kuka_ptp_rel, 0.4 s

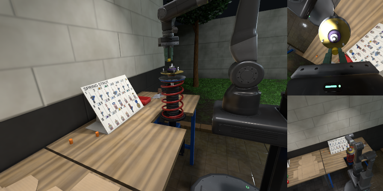R joints -1 11 93 0 77 45, 430 -57 375, 0 -1 -100, 69 72 0, 21. Torso joints 518. Base. Camera 165 751 418, 47 -83 -30, -88 -47 -8

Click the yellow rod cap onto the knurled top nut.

PTP_REL {A1 -2.71, A2 -2.53, A3 2.05, A4 -0.23, A5 0.27, A6 -0.76}
GRIP(0.3)
